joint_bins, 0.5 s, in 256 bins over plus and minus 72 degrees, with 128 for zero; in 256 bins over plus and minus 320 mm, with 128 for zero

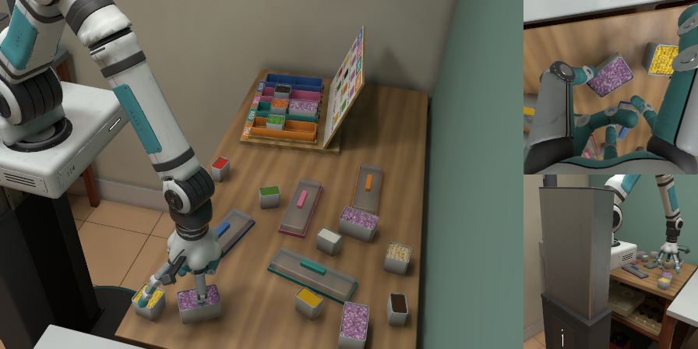R joints 18 28 120 1 32 -141, 484 -139 93, 0 1 -100, -53 85 1, 71, tips 0 -45 147, 110 -36 130, 25 35 146, -25 35 147, 20 7 94. Torso joints 770. Base. Camera 804 -770 954, -22 74 -64, 95 30 2

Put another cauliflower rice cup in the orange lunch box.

129 130 128 128 126 127 115 128 128 128 128 128 128 128 128 128 128 128 128 128 128 128 128 128 128 128
